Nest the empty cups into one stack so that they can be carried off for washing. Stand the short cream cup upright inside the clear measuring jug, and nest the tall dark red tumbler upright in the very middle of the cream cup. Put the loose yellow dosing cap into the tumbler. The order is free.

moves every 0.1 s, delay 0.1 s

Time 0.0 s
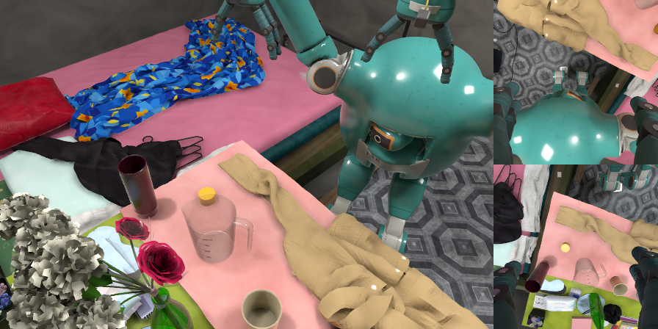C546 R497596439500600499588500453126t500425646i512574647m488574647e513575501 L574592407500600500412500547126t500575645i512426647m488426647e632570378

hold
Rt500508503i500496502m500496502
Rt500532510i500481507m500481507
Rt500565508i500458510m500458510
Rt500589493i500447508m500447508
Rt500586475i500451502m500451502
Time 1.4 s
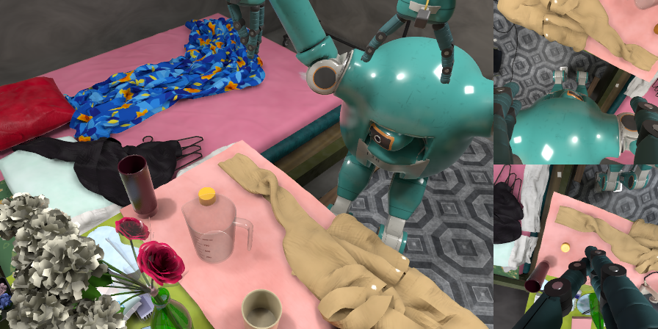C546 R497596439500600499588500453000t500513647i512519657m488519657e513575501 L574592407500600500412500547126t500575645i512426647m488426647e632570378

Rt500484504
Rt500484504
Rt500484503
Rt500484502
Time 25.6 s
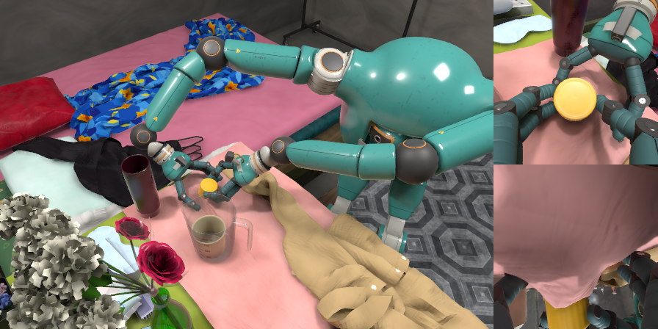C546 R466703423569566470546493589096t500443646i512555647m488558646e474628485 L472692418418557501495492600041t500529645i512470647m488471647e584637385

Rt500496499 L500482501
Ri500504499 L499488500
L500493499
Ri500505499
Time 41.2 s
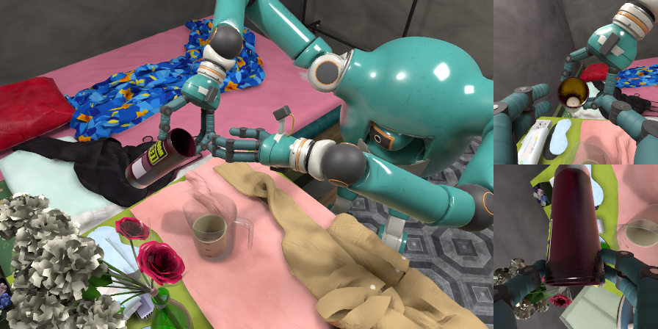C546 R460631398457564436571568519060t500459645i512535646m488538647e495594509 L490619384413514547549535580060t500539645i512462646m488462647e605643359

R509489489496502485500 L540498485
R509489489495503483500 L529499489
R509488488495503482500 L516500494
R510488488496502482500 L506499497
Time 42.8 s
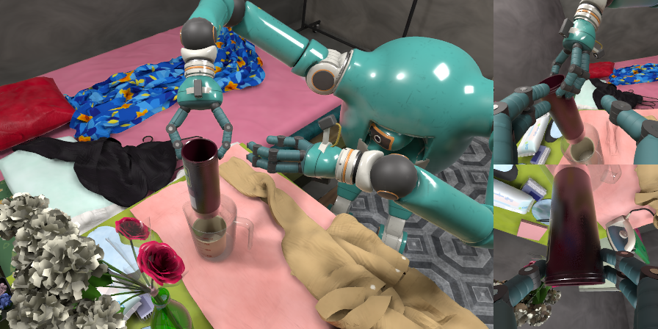C546 R474624383501566425600501503060t500459645i512535646m488538647e486602499 L506619378413514548550535580060t500539645i512462646m488462647e621647349

hold
R500504500
R500511500
R499521501
R499529501500500499500
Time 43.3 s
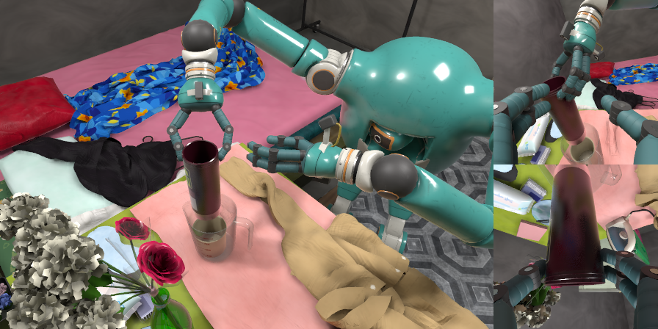C546 R474625383501566425600502503060t500459645i512535646m488538647e485604499 L506618378413514548550535580060t500539645i512462646m488462647e621647349

R500533500
R500532499e485541499
R501530500e490534500
R500530501
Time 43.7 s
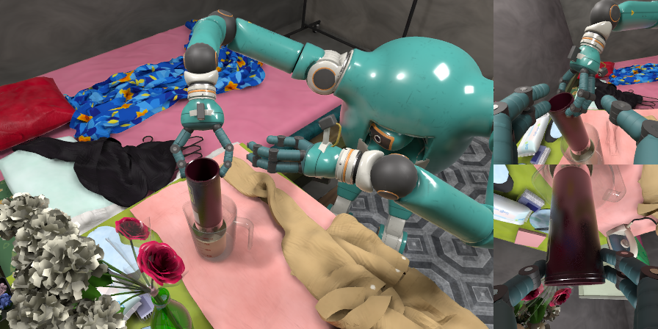C546 R474640383502566425600501503060t500459645i512535646m488538647e479618499 L506619378413514548550535580060t500539645i512462646m488462647e621647349

R501530501t500526494i500484497m500478496
R500529500
R500525500
R500519500
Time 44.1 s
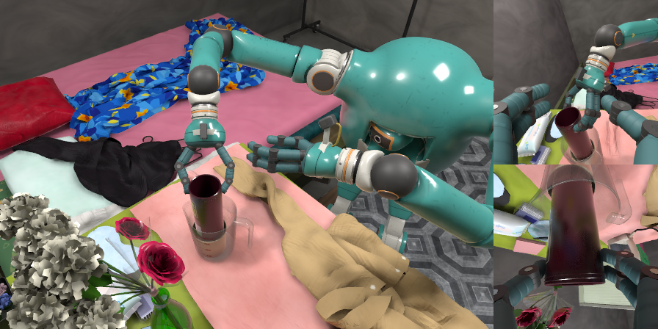C546 R474653383502566425600501503060t500459645i512535646m488538647e477628500 L506618378413514548550535580060t500539645i512462646m488462647e621647349

R501514500
R500510500
R500510501
R500510500
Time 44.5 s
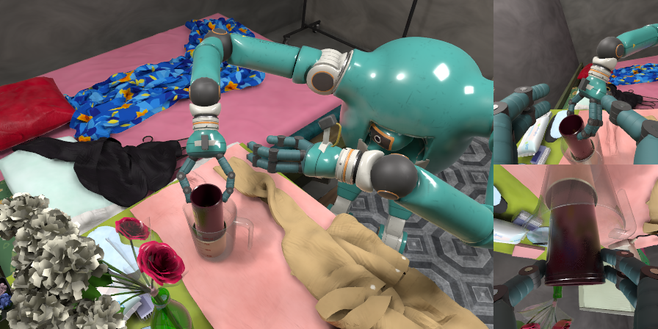C546 R474659383502566425600501503060t500459645i512535646m488538647e477631501 L506618378413514548550535580060t500539645i512462646m488462647e621647349

R500507500
hold
hold
hold
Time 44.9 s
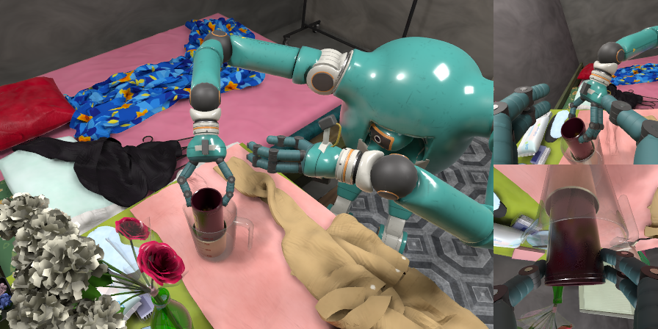C546 R474662383501566425600501503060t500459645i512535646m488538647e477632501 L506618378413514548550535580060t500539645i512462646m488462647e621647349

R500500500
R499501500
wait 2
R500501499t500519496i500488498m500483497
Rt500507499i500496499m500494499
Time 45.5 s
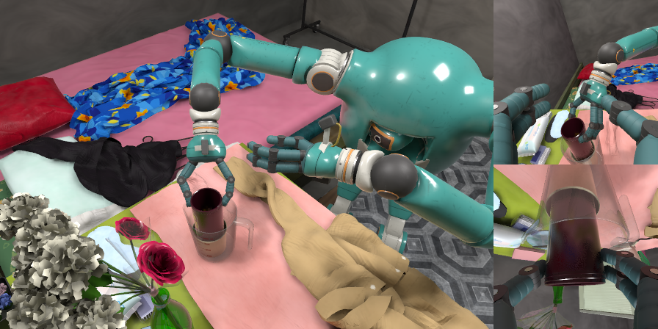C546 R473663383502566425600501503060t500459645i512535646m488538647e477632501 L506618378413514548550535580060t500539645i512462646m488462647e621647349

R500501500t500499500i500501500m500501500
Rt500498500i500502500m500502500
Rt500497500i500503500m500503500
Rt500496500i500504500m500504500
Rt500488500i500515500m500511500
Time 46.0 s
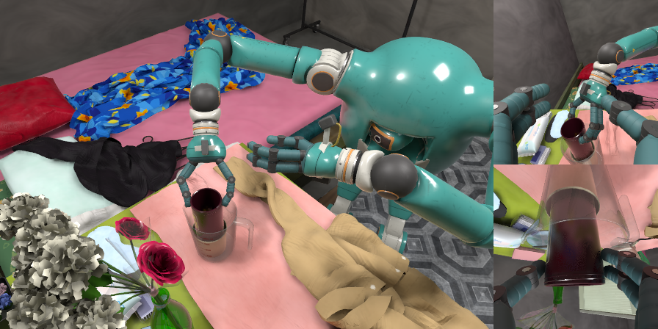C546 R473663383502566425600501503066t500456645i512538646m488540647e477632501 L506618378413514548550535580060t500539645i512462646m488462647e621647349

Rt500491500i500513500
Rt500495500
hold
hold
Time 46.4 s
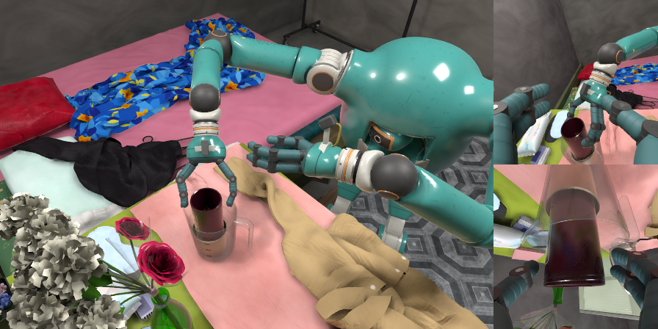C546 R473663383501566425600501503086t500447645i512551646m488551647e477632501 L506618378413514548550535580060t500539645i512462646m488462647e621647349

hold
R500499501
R500493506
R500487513
R500480519
R499475524
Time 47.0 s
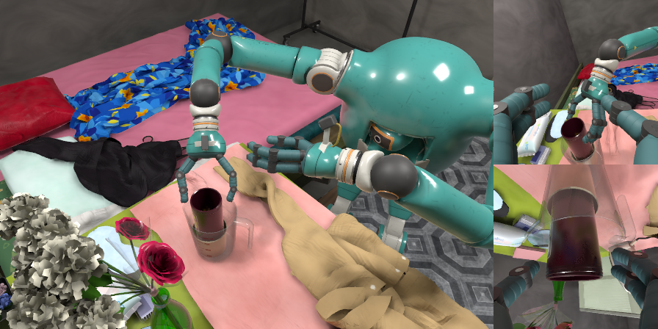C546 R473660385501566425600501503086t500448645i512551646m488551647e477634503 L506618378413514548550535580060t500539645i512462646m488462647e621647349

R499471528
R499468530
R499466530500500500500
R499467528
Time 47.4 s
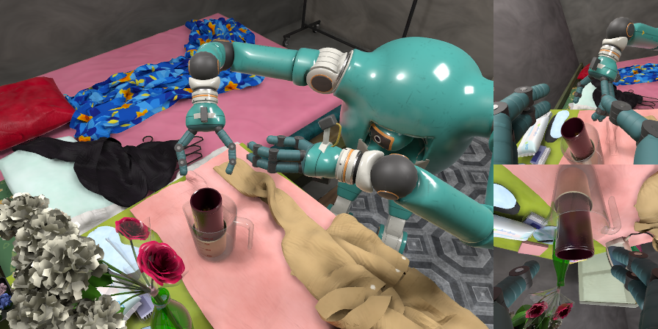C546 R473648397502566425600501503086t500448645i512551646m488551647e478642508 L506618378413514548550535580060t500539645i512462646m488462647e621647349

R500474522
R500483514
R500491507
hold
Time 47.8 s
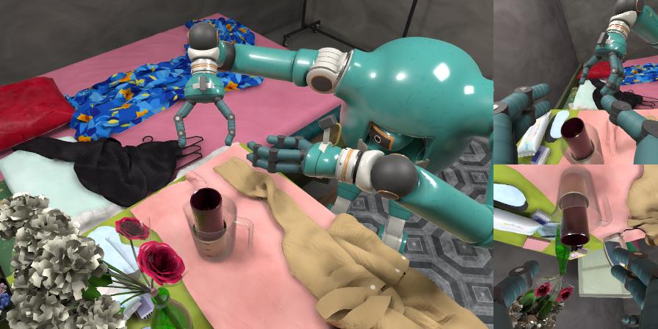C546 R473637407502566425600501503086t500448645i512551646m488551647e479644510 L506618378413514548550535580060t500539645i512462646m488462647e621647349

hold
hold
hold
hold
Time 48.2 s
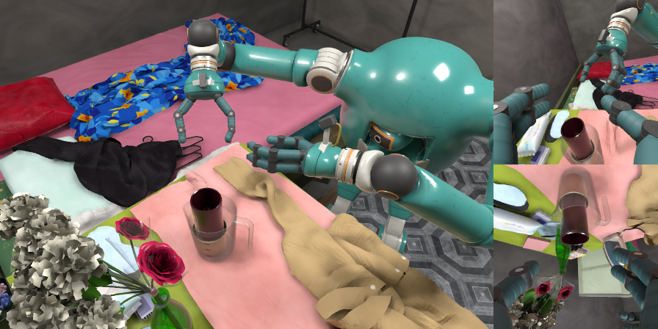C546 R473636408502566425600501503086t500448645i512551646m488551647e479644510 L506618378413514548550535580060t500539645i512462646m488462647e621647349

hold
hold
hold
hold
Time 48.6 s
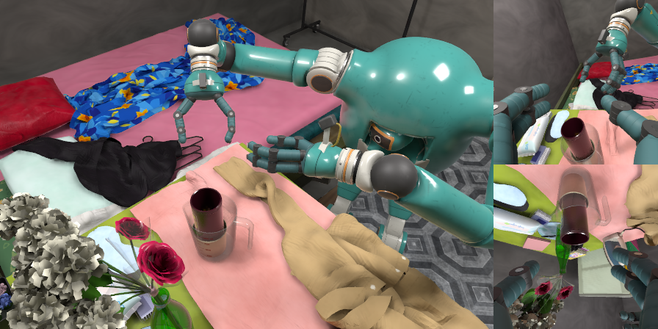C546 R473636408502566425600501503086t500448645i512551646m488551647e479644510 L506618378413514548550535580060t500539645i512462646m488462647e621647349

done
